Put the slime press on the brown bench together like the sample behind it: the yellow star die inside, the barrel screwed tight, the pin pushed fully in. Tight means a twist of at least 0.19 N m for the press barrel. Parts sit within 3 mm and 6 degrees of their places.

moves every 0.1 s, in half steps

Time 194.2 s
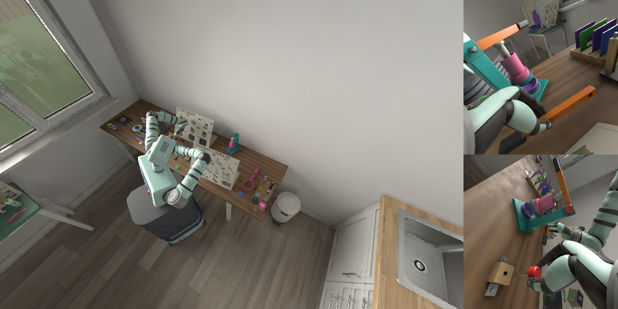C555 R400814476529594519446500584011t513523604i513554605m506538553e457743410 L364831534474594524550491586007t512471605i517452606m503450605e339745514

hold
R500496497
hold
R500494494 L501492496
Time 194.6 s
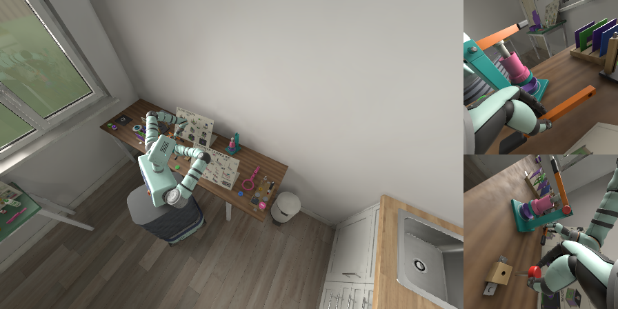C555 R400813475529594518446500584011t513523604i513554605m506538553e457743410 L364831534474594524550491586007t512471605i517452606m503450605e339745514

R502480474500502500500 L511472497500504500500
R506464452500504500500 L525450496500510500500
R519450434500508500500 L544434494500512500500
R535444426499510501500 L556426492500514500500
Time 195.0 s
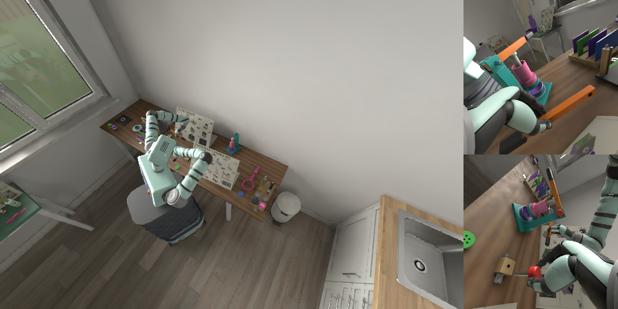C555 R403805465529594518450500587011t513523604i513554605m506538553e461736405 L372820534477594526556491582007t512471605i517452606m503450605e340742514

R552444428499512501500 L563426493500516500500
R566448436499514499500 L568430494500516500500
R574452445499514499500e552470428 L569432495500516500500
R578456449499516499500 L568432497500516500500
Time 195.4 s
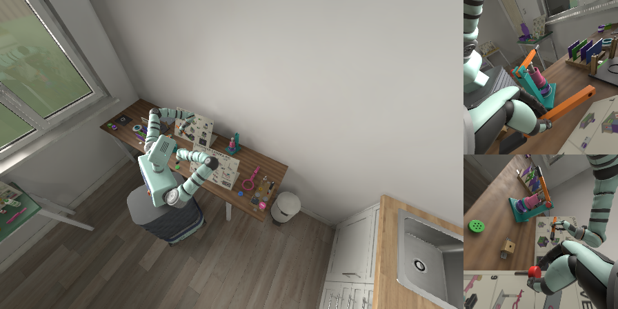C555 R418794452531594515459499591011t513523604i513554605m506538553e472726390 L387804533480594528566491575007t512471605i517452606m503450605e348737513

R582458451499518499500 L569432498500516500500
R585460453499518499500 L569434498501518501500e569466487
R588460456497520500500 L569434501501518501500e574462481
R591462459497522500500 L565436505500516500500
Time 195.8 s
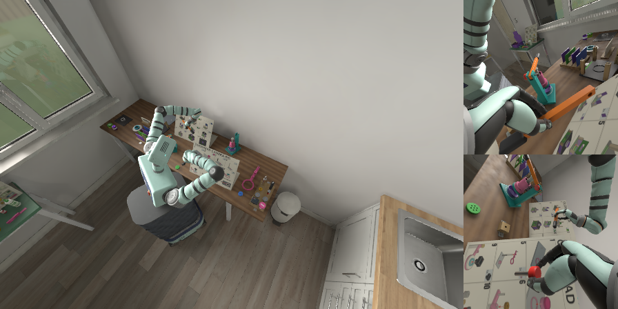C555 R437786442532594510472500596011t513523604i513554605m506538553e481722371 L403790534484594531575492565007t512471605i517452606m503450605e362729510

R590464460499522499500 L551446509501514499500
R590466460499524499500 L534460510501512499500
R592466461499526499500 L516478506
R593466463499526499500
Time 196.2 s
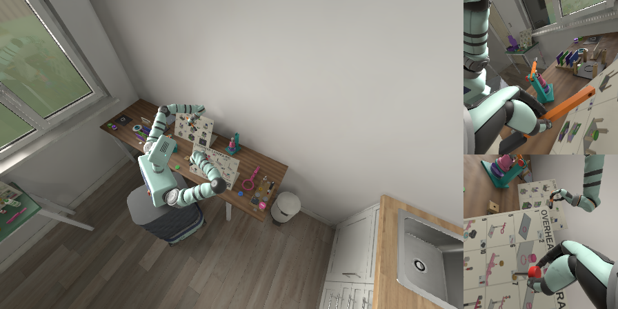C555 R457779433533594503490500599011t513523604i513554605m506538553e485720351 L410784536486594532579491560007t512471605i517452606m503450605e371725507

R592468461500528500500 L499496499
R591468459501530499500
R591468456500532497500
R588468453499534499500
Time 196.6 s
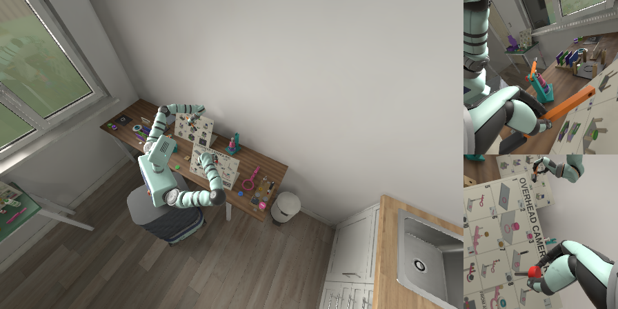C555 R477773424533594496512500599011t513523604i513554605m506538553e485721335 L410784536486594532579491560007t512471605i517452606m503450605e371725507

R585470448499534499500
R578470447499534499500
R560474452499530499500
R541480461499522499500
